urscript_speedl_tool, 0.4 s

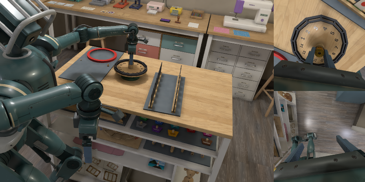R -101 582 565, 0 100 0, 3 0 -100, 110. L 16 731 1431, 1 100 0, 2 0 -100, 29. Base. Camera 835, 4 55 83, 100 -7 0

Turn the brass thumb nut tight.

speedl(in_tool([0.000, 0.000, 0.000, 0.00, 0.00, 0.00]), a=5) # right
rq_move(0) # right
speedl(in_tool([-0.001, 0.001, 0.001, -0.01, 0.01, 2.19]), a=5) # left
rq_move(255) # left
set_base([0.000, 0.000, 0.000])
